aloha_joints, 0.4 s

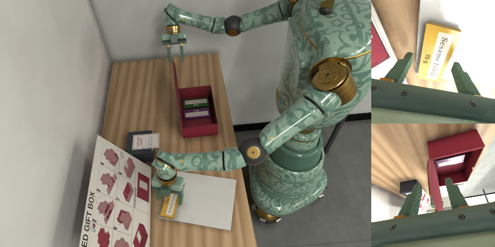R joints 63 11 -6 51 109 -141 -31, 598 -187 198, -7 63 -78, -99 -13 -1, 45. L joints 60 30 -41 42 70 -99 111, 588 439 39, 3 18 -98, -98 18 0, 74. Torso joints 358. Base. Camera 414 914 1099, 10 -62 -78, -99 -6 -8
[1.048, 0.526, -0.716, 0.730, 1.214, -1.734, 1.942, 0.67, 1.104, 0.198, -0.111, 0.897, 1.894, -2.468, -0.540, 0.41, 0.358, 0.000, 0.000, 0.000]

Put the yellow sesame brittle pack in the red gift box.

[1.055, 0.507, -0.724, 0.672, 1.190, -1.682, 1.902, 0.64, 1.104, 0.198, -0.111, 0.897, 1.894, -2.468, -0.540, 0.41, 0.358, 0.000, 0.000, 0.000]
